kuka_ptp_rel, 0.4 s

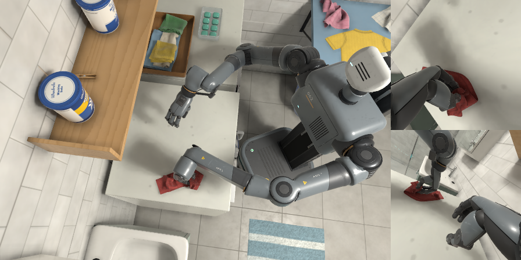R joints 23 48 -11 116 55 -71 5, 608 -223 995, 16 9 -98, 84 52 19, 40, tips 17 19 123, 26 75 124, 6 75 124, -15 75 121. L joints 82 20 -79 55 88 -79 9, 638 19 891, -42 38 -83, -62 54 56, 0, tips 17 -44 121, 25 -60 125, 6 -58 125, -13 -52 121. Torso joints 637. Base. Camera 692 213 2095, -11 -31 -94, -94 34 0

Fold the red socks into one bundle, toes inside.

R: GRIP(39.7)
L: PTP_REL {A1 1.25, A2 -4.18, A3 0.22, A4 -7.23, A5 0.73, A6 -1.51, A7 -2.97}
L: GRIP(3.4)
L: SET_thumb({thumb_x -4.3, thumb_y 32.5, thumb_z 13.2})
L: SET_index({index_x 1.9, index_y -19.3, index_z 6.1})
L: SET_middle({middle_x 0.0, middle_y -11.0, middle_z 3.5})
L: SET_ring({ring_x -0.9, ring_y -7.2, ring_z -1.0})
